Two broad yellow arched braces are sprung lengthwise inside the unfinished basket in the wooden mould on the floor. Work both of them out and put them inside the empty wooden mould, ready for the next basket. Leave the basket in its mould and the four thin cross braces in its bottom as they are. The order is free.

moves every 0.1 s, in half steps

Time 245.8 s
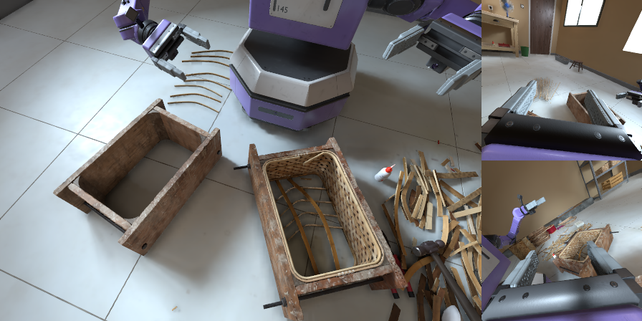C559 R473590378582507443444532423094e426578493 L569556328416507446446501584094e677584404

hold
R500504500 L500506500
R500518500e500518500 L500518500e500518500
R500538500e500536500 L500538500e500536500
R500554500e500552500 L500554500e500552500
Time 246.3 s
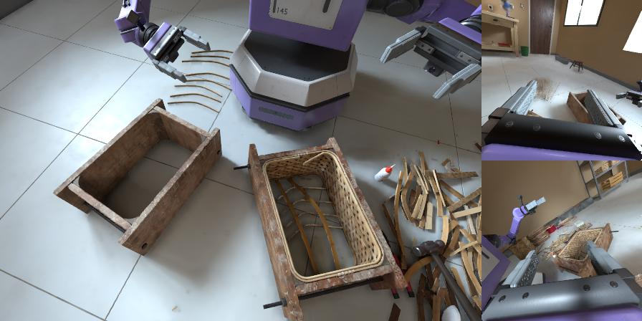C559 R473593378582507443444532423094e426581493 L569559328416507446446501584094e677587405

R500562500e499554498 L500562500e499558503
R500558500e499552498 L500558500e499556503
R500556500e500550500 L500554500e499554503
R500544500e500546500 L500544500e500546500
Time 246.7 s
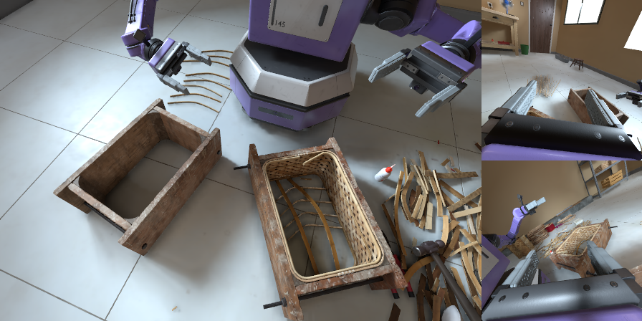C559 R473604378582507443444532423094e426590493 L569569328416507446446501584094e677597405

R500530500e501544502 L500530500e501536494
hold
hold
hold
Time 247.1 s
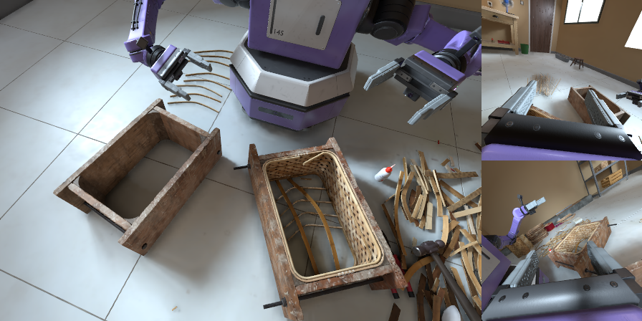C559 R473607378582507443444532423094e426596493 L569573328416507446446501584094e677602404

hold
hold
L500502500500500500495
L497512492504494499500
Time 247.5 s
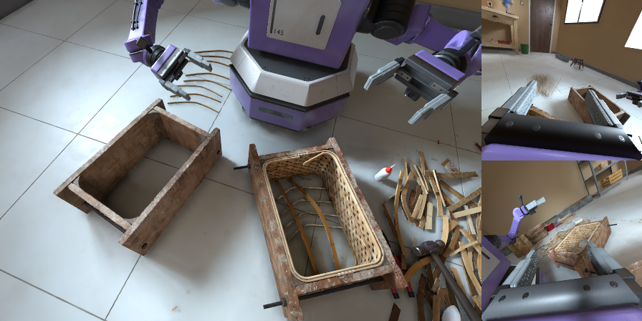C559 R473607378582507443444532423094e426596493 L569573328416507446446501584089e677601404

L493526483509488496492
L488546472517478493500
L486560464523474492491
L482570459528468491500
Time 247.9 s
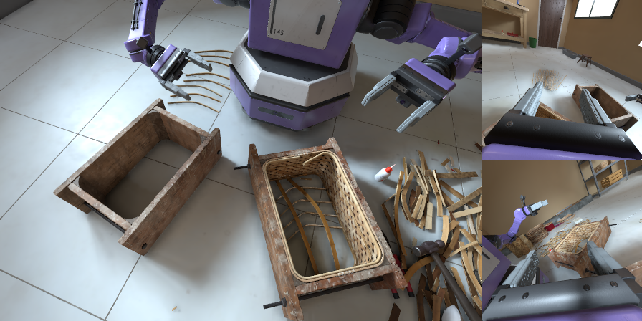C559 R473607378582507443444532423094e426596493 L567580324422515439438496578072e677597401

L483572456528466491491
L486572457528464491500
L486572457528464491492
L486572461528464491500
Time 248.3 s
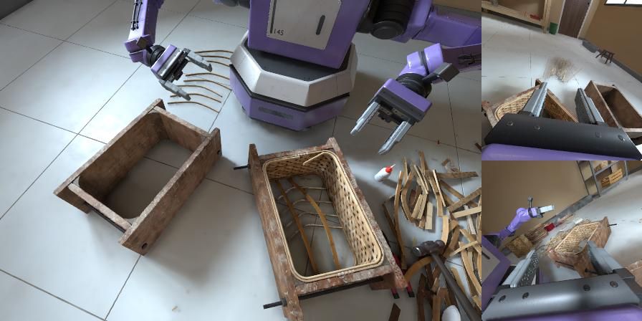C559 R473607378582507443444532423094e426596493 L564593316437530428423487562055e674583392

L486574464528464491494
L490574471528464491500
L492574474528466491496
L492574481528466491500
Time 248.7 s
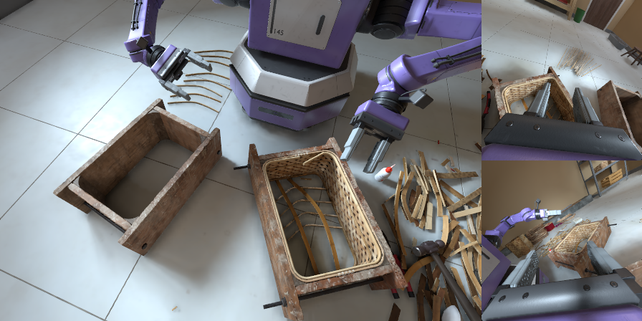C559 R473607378582507443444532423094e426596493 L562606310456545423411483541045e664566381

L494574487529466490497
L496574493529464490500
L498572497529466490500
L501574502528466491500
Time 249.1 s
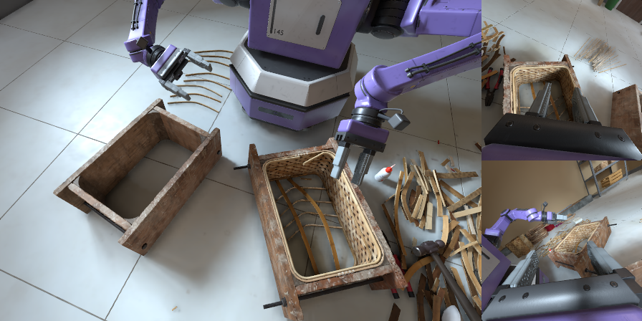C559 R473607378582507443444532423094e426596493 L561619308475561425403483518042e651558372

L502574506528466491500
L503574512528466491500
L503572515529466490500
L505572518529466490500
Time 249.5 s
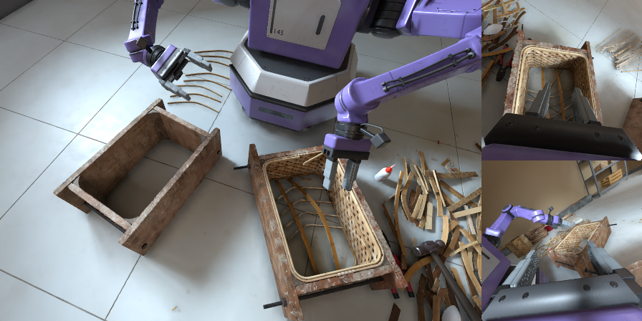C559 R473607378582507443444532423094e426596493 L562632310494574433401487495042e639556365

L503570519529466490500
L505570518527468490500
L505564518525470491500
L503552515520474494500
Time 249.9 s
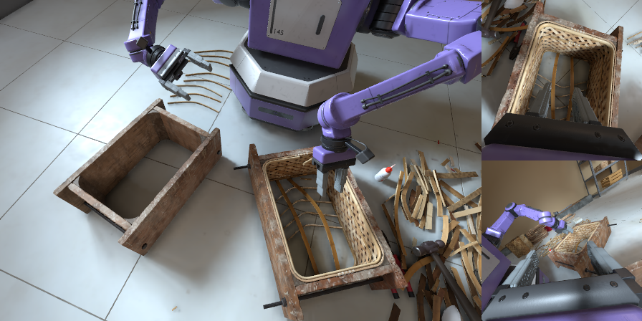C559 R473607378582507443444532423094e426596493 L562645313511584447404496473042e628559360

L502540513517480496500
L500524507509488496500
hold
hold
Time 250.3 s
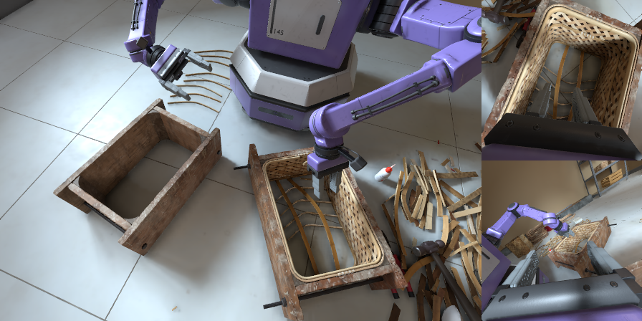C559 R473607378582507443444532423094e426596493 L563650315518588455407500464042e624561358

hold
L504518495
L506538491
L510564486
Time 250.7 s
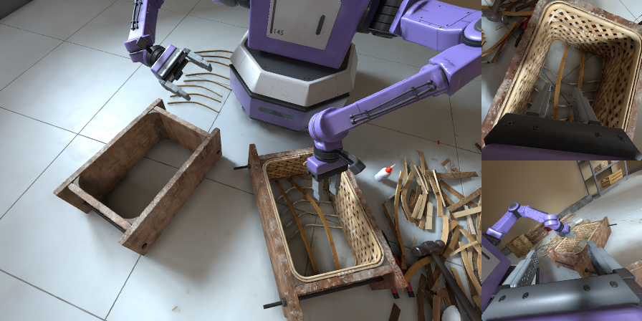C559 R473607378582507443444532423094e426596493 L563654314518588455407500464042e623562357

L513580484
L516594480
L515598478
L513592480
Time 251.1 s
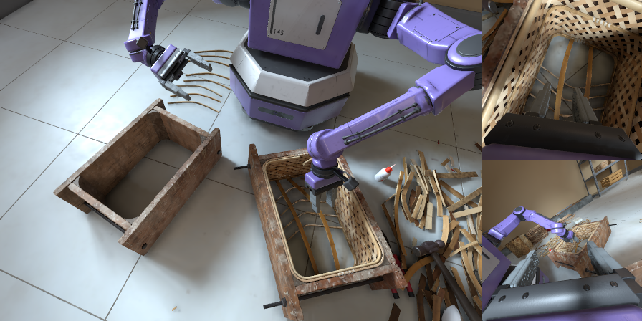C559 R473607378582507443444532423094e426596493 L566670310518588455407501464042e621571354

L511580483
L508562487
L503548491
L501530494
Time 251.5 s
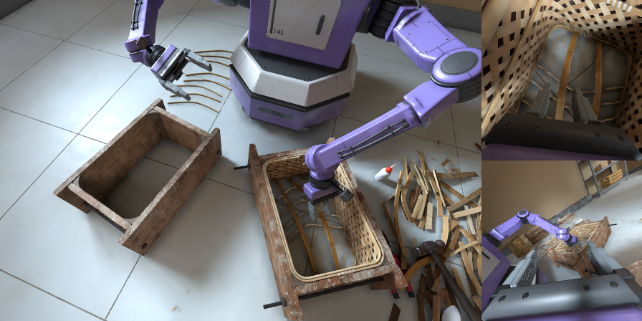C559 R473607378582507443444532423094e426596493 L567682308518588455407500464042e619579353

L501516497
hold
hold
hold
L500500500501498502460
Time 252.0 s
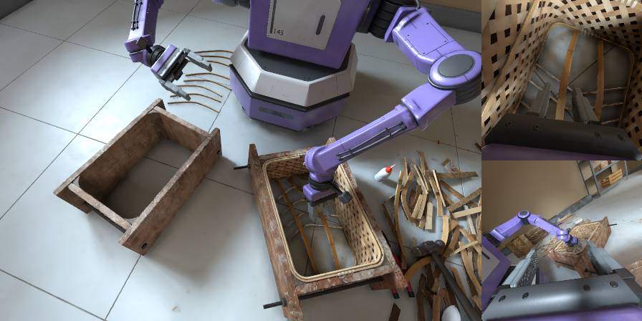C559 R473607378582507443444532423094e426596493 L567683308518588455407500464042e618580353

L500500500501498502460
L500500500500500500472
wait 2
L500502500500500500500
hold
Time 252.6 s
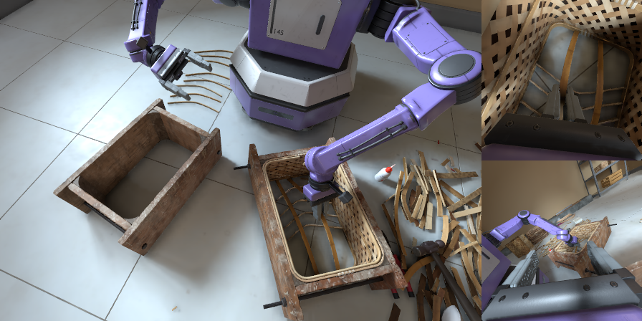C559 R473607378582507443444532423094e426596493 L567683308517588455407500464013e618580353

hold
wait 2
L500482500
L498464501500496500500
L491448501500486500500
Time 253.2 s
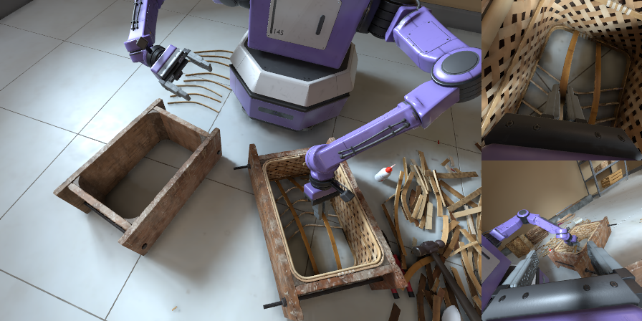C559 R473607378582507443444532423094e426596493 L567679308518588455407500462013e619579353

R501500497 L482444502500474500500
R502502489505504497500 L474438500500464500500
R505504475513510494493 L472424502500460500500
R510504460519518490500 L478402500500470500500
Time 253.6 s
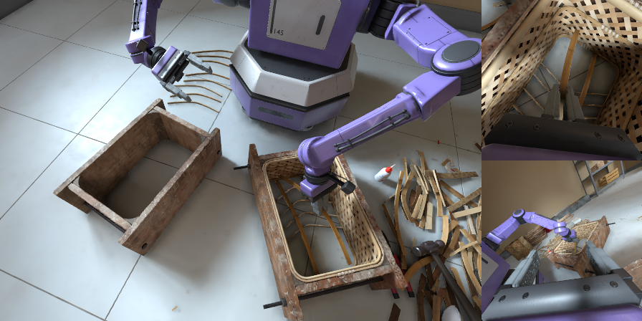C559 R473608376580508441443537427087e426594492 L563667308527588460417499444013e615574353

R512506449524522486492 L488382501500482500500
R514508441528526484500 L497368499
R513512436532528483495 L497368499
R514512433532528483500 L486374500502508503500
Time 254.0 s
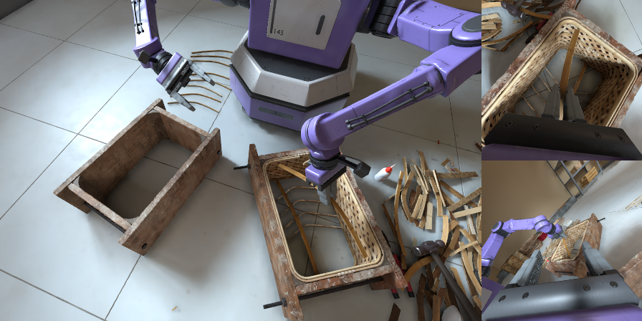C559 R476609365571512431437554444077e423586485 L561644308528588461420499440013e617562356

R512514435532528483495 L471392500503516508500
R512514435532530483500 L454426499504528514500e516470513
R512514435532530483495 L441464501507536517500
R515514435532530483500 L433488501506540520500
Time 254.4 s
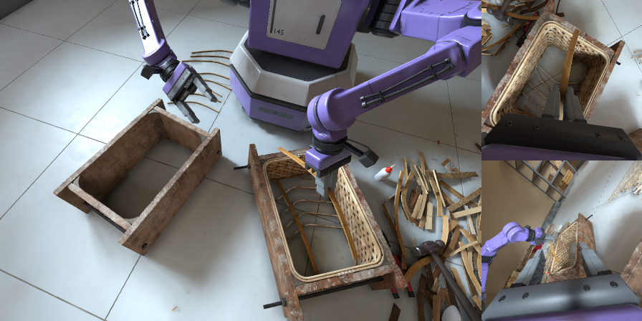C559 R478612354560519423436569467067e422576474 L553632308514591461411494454013e620556359

R515514435532528483495 L432496502506542520500
R514514438534528482500 L432496502505542523500
R514512438532528483495 L430496503505542523500
R514512438532530483500 L432496502505540523500
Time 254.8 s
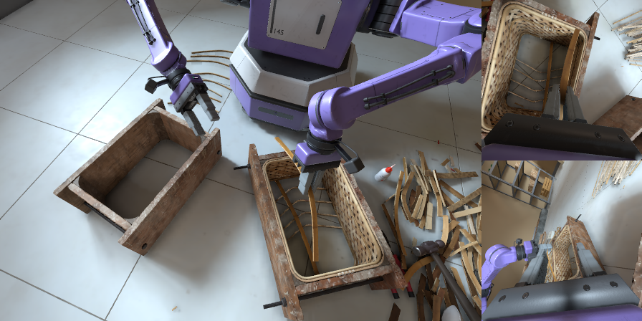C559 R480614343549530418440580493057e422571462 L541632309492593463404483478013e621560358

R514512438532530483495 L432496502507540522500
R514512438531530482500 L433496504507542522500
R512512439531528482495 L432494506507542522500
R512512439531528482500 L432494506505542523500
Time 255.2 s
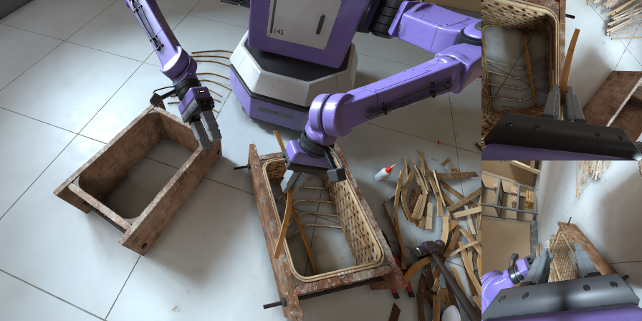C559 R483617332539541418450585519047e425568450 L529631309472592471404471501013e621565356

R512512439532528483495 L432492506505540523500
R515512440532528483500 L432494506505540523500
R514512441532528483495e558448421 L433492508505540523500
R515512442532528483500e566446425 L433494508507542522500
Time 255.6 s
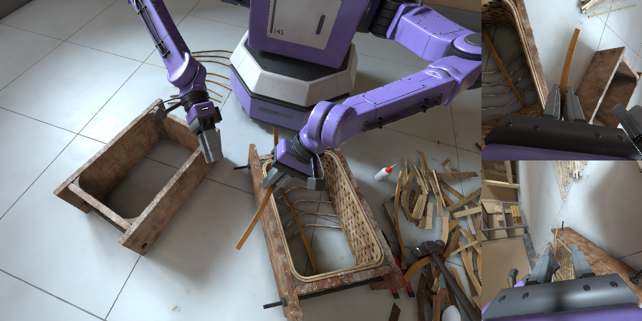C559 R485619321530554422464583543037e433560436 L517629310454588484412459523013e618571354

R513512443532528483495e568456429 L435492507507542522500
R514512445531528485500e560476434 L438492508506540520500
R512512449529526486500e548498442 L442492507504536521500
R512510456523522487500 L452494508504530517500
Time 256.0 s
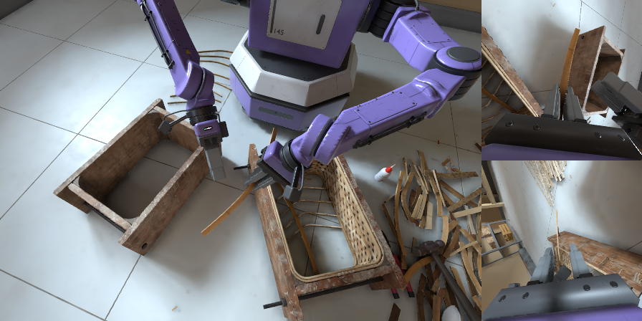C559 R488622311523566428481575563032e444554424 L506628312442581500426447541013e612577353

R510508467518516491500 L464496507504524514500
R507504481510510493500 L479496504501514509500
R503500493503504498497 L491498501
R500500500500500500497
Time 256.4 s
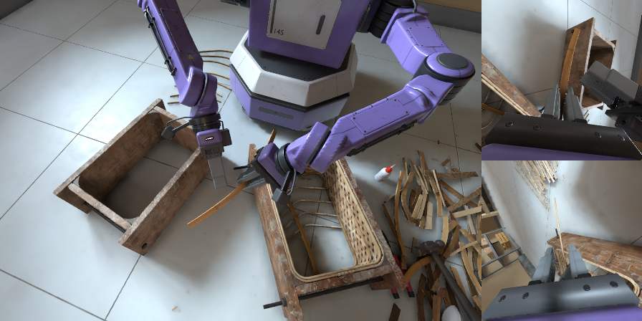C559 R489622308522569431487572568029e447556419 L502628312438578505432443547013e608580352

R500498500500500500500
hold
R500500500
hold
hold
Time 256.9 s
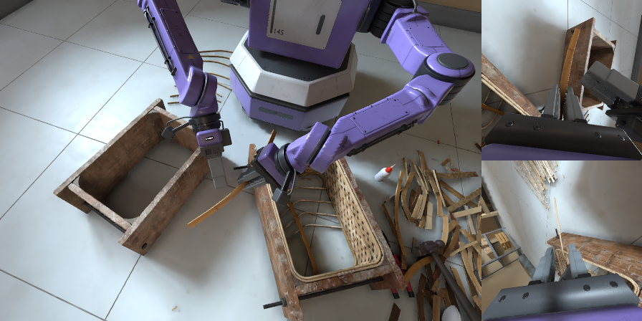C559 R489622308522569431487572569029e447556419 L502628312438578505432443547013e608581352

R504514485
R510528467
R513540458
R512536461498500501500
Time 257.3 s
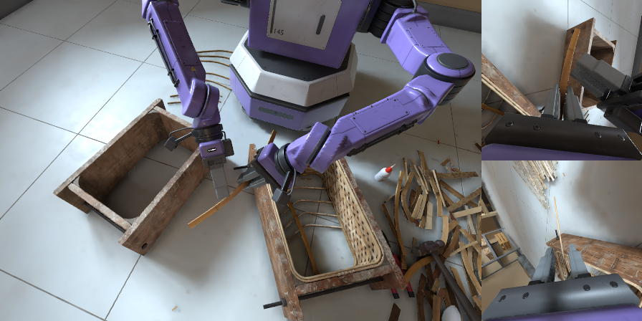C559 R491627303522570432487572569029e450560415 L502628312438578505432443547013e608581352

R507526474
R504512485
hold
hold
R500500500
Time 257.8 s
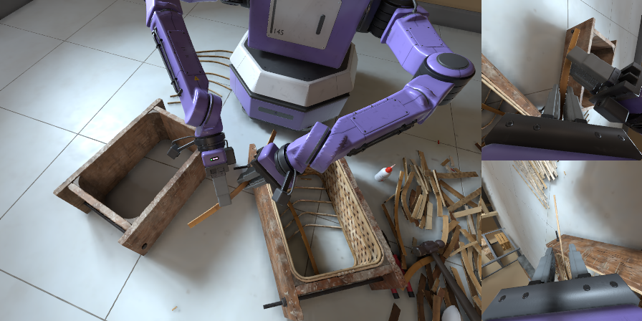C559 R491630300522569431487572568029e452563412 L502628312438578505432443547013e608581352

R500500500500502500471
hold
hold
L498500501
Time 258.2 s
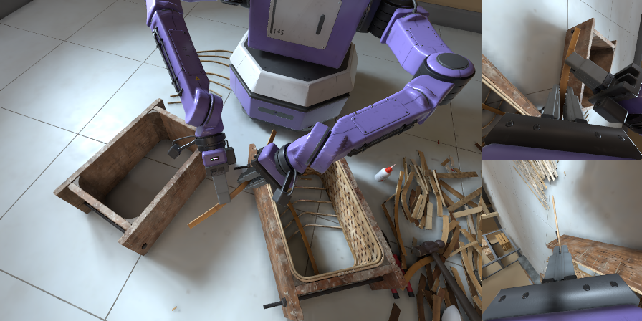C559 R491630300521569431487572568002e452562412 L502628312438578505432443546013e608581352

hold
hold
L500500500500500500527
hold
L500500500
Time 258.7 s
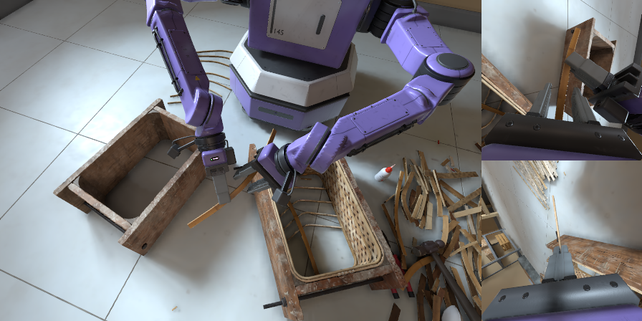C559 R491630300521569431487572568002e452562412 L502628312438578506432443546040e608581352

hold
L512486499
L529462497
R491502504501500502500 L552448495498496497500
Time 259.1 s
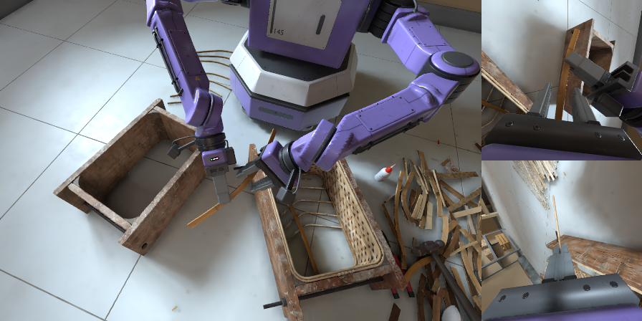C559 R491630300521569431487572568002e452562412 L505624312438578505432443546040e610580352

R475506509503502505500 L568454494495486489500
R447512518507506510500 L569484493493476483500
R421516526512510514500 L563514494491468479500
R396520535516512521500 L553538496490464478500
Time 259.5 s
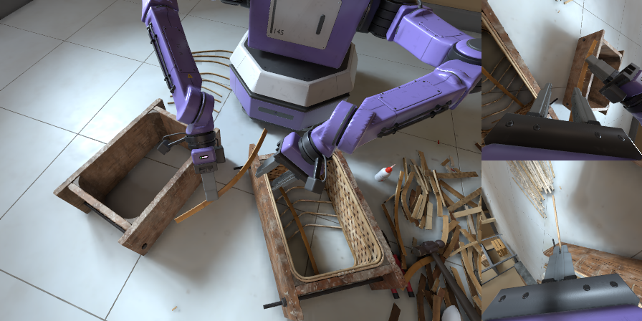C559 R482632303514573433486568572002e450561414 L517622311446584493421452538040e620573354

R380524543518514524500 L548548497489464476500
R369526546520516527500 L547550498489464476500
R365526546520516527500e489482519 L548550497489464476500
R365526546522516529500 L547550498488462474500
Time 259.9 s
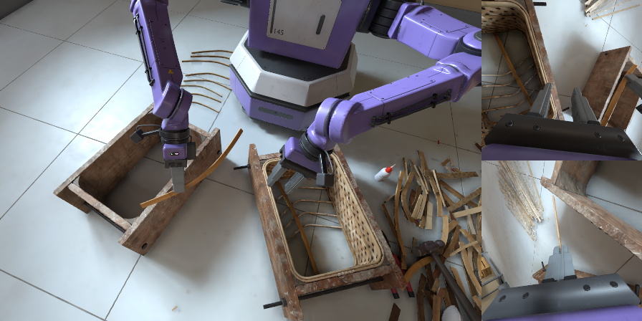C559 R459637311496581442483556581002e447559418 L525631310462590477408466521040e623569355

R364526549520516527500 L547548498488462474500
R364526549520518527500 L548548500486462476500
R363526550520518527500 L549548499487462477500
R368524547520516527500 L550546500489462476500
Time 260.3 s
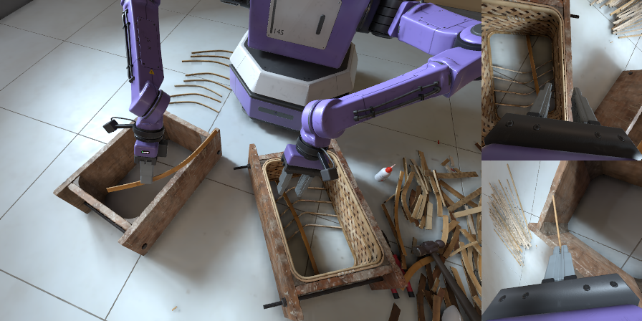C559 R434641320477586454483543589002e445557421 L534639310482591463402481501040e621566356

R372522546520514527500 L550546500489462476500
R389520540518514524500 L549544501489464476500
R409516533515512519500 L546542501488466479500
R439510521510508512500 L540538502490470481500
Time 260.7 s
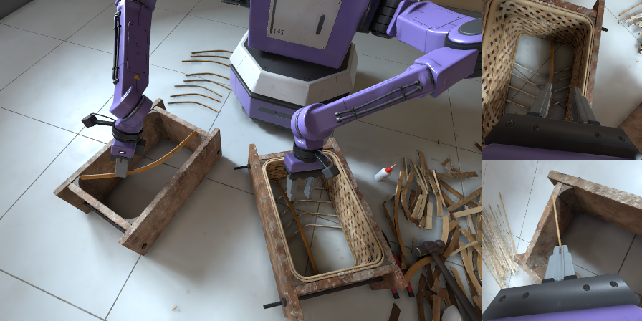C559 R415645327462586465485531594002e444559420 L542647310504589456402494480040e615564355

R469504511 L533530502492476484500
L523520502495482489500
hold
hold
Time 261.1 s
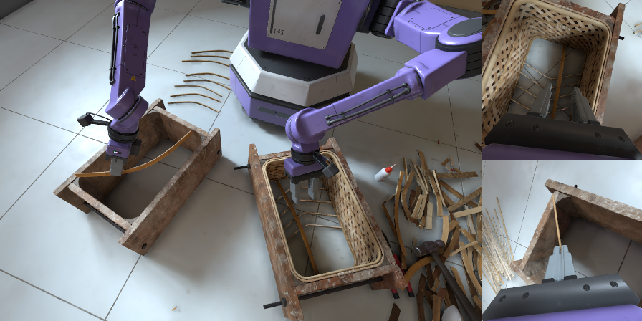C559 R413645328460586467486530594002e444560420 L546651311514588454405499470040e611564355

hold
R504518499500502500500 L500500500
R508540497499504498500e510516482 L500504500
R506570498 L502520496
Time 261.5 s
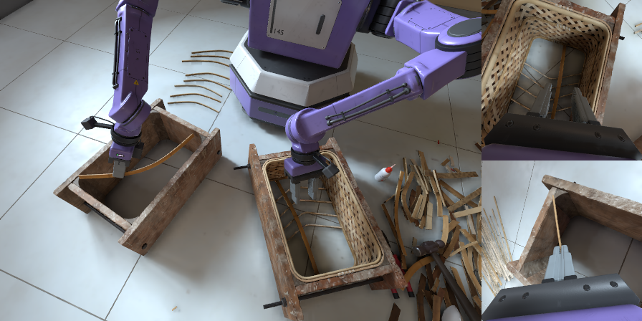C559 R414649327460586468487530595002e445561419 L546651311514588454405499470040e611565355

R503588498 L503540493
R500606500 L507566488
R503614501 L507584486
R500614500 L510598482
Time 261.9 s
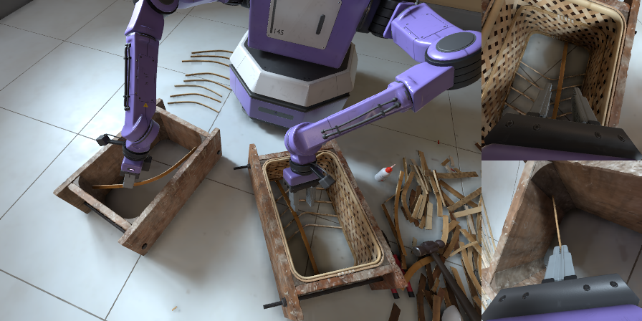C559 R414668327460586468488530595002e446571414 L547663308514588454405500470040e609570354

R500612500 L508604483500500500500
R500600500 L506598484
R501586502 L506584487
R500566500 L506564487
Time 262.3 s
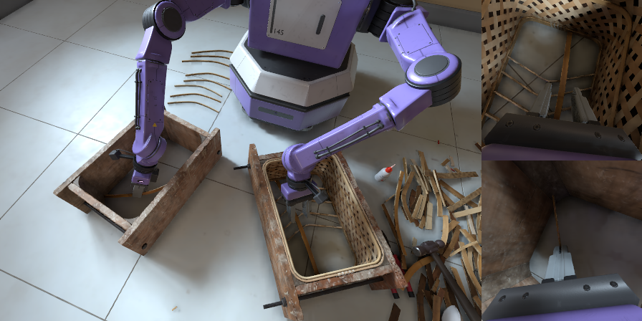C559 R414685327460586468487530595002e449585410 L548679306515588454405500470040e605581352

R500550500 L505548489
R500530500 L503530493
R502514499 L501516497
R500504500
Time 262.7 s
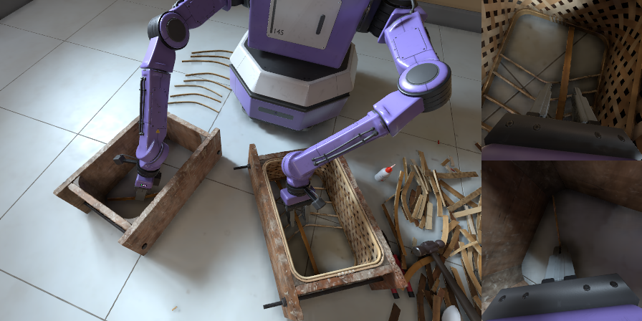C559 R414690327460586467487530594002e450591410 L549685304514588454405500470040e604586352

hold
L500500500
R500500500500500500514 L500500500500500500460
hold
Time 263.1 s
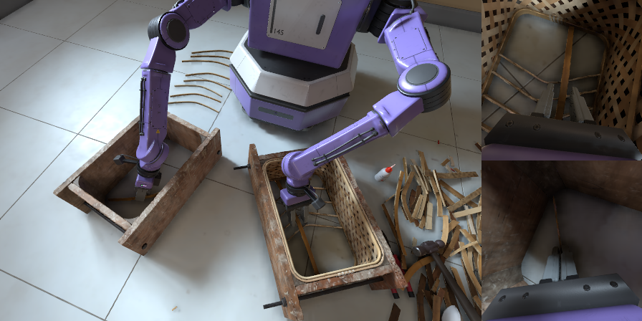C559 R414691327460586467487530595016e450592410 L549685304514588454405500470017e604586352

hold
hold
hold
hold
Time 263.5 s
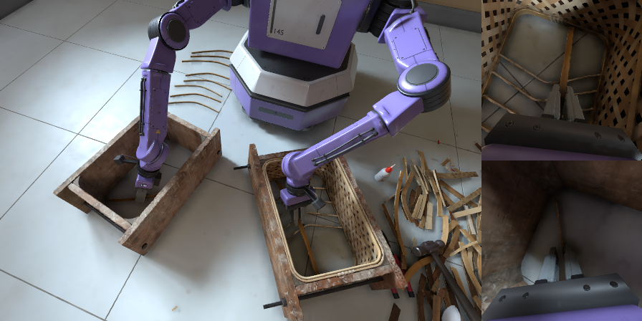C559 R414691327460586467487530595016e451592410 L549685304514588454405500470013e604586352

hold
hold
hold
R500476500 L500482500500498500500
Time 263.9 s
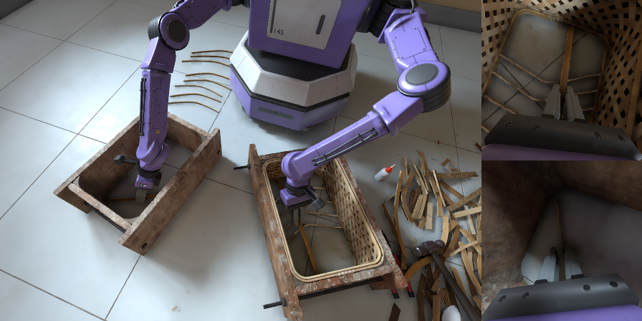C559 R414691327460586467487530595016e451592410 L549685304514588454405500470013e604586352

R500452500 L503464501500496500500
R498424501 L514452503500486500500
R500414500 L525452505500476500500
R500408500e490424514 L533456507500464500500
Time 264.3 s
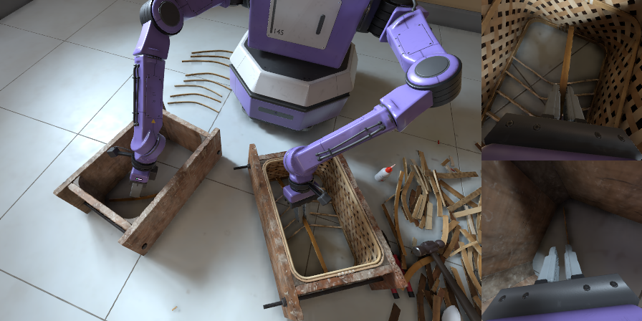C559 R414678327460586467487530594016e448582411 L551677305518588455408500461013e606582352

R502404499 L536450507500460500500
R498406501 L536434507500460500500
R498406501 L532412508502466499500
R500406500 L519390504502478499500
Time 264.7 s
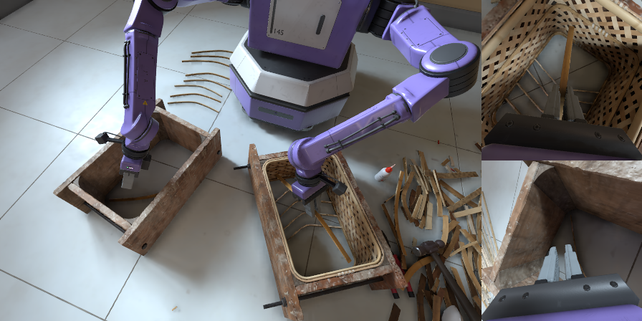C559 R414661327460586467487530594016e446570415 L557665306528588461419499441013e609575353

R503404498 L510378501
R512406497499498498500 L500370500
R524412493497496495500 L496372501500504500500
R546424486492494491500 L478392500502514506500
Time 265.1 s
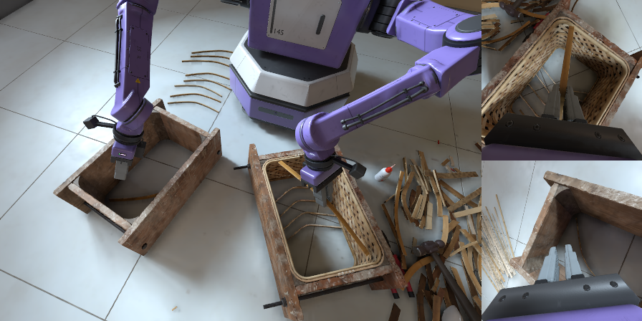C559 R417645326462586465486532594016e445560419 L558642306528588461420499440013e614563356

R563438480490492488503 L461420502503526512500
R580456476487488484500 L446454502505534518500
R591468474485486481505 L441476501505538518500
R595476473484486479500 L437490503506540520500
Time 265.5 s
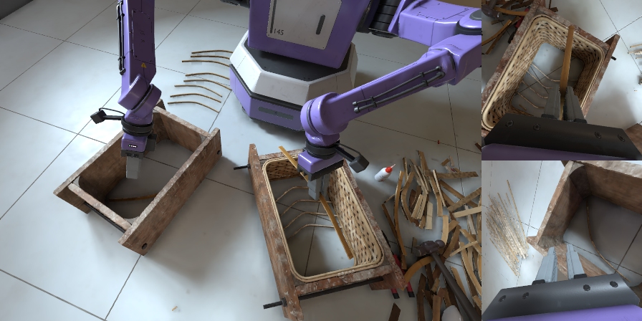C559 R431637322473586456483541590021e445555423 L548634307511591460410492457013e617559357

R595478473484486479500 L437494503506540520500
R595478473485486481500e502492503 L436494504507540522500
R595478473485486481503e503494501 L437494503505540523500
R597478472485484481500e503496501 L438494505505540523500
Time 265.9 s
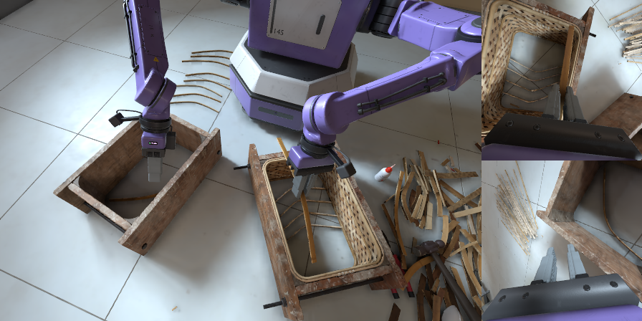C559 R448633318487584447481551584024e445554423 L537633307490593464404482480013e619563356

R597476472484484479500 L438492505505540523500
R596478475484484479500 L437492506506540520500
R596476475484486479503 L438490508506540520500
R596478475484486479500 L438492508506540520500
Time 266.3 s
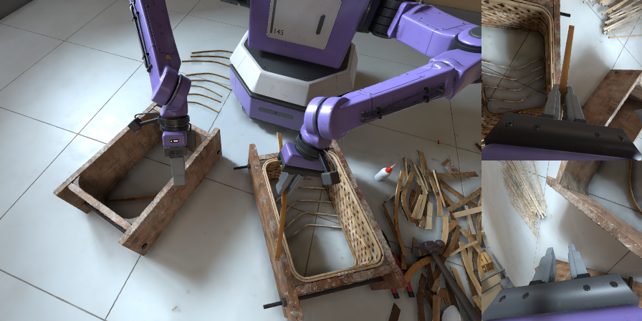C559 R465629313503579438481561577027e445554423 L526632309471591472405470503013e619567355

R596476475484486479500 L439492509505540523500
R594476476484486479500 L440492506505540523500
R593476477485486481503 L441490508505540523500
R581478478485486484500 L441490508506540520500
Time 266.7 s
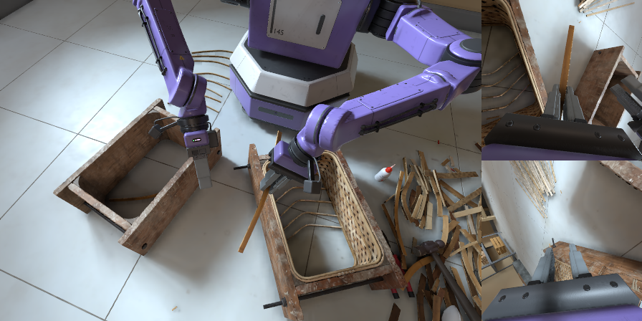C559 R482625309517571432483570569030e446556421 L515630310453587485413458525013e617573354

R567482482487488487500 L442490510506538520500
R541490490 L443490509506538520500
L447490511506536520500
R504498499 L455492508504530517500
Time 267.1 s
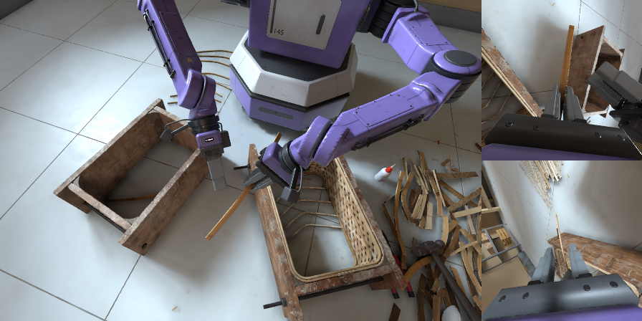C559 R489623307523567430483574565030e447557419 L505628311442581500426447541013e611579352

L467494508502522513500
L481496503
L494498502501506504500
hold
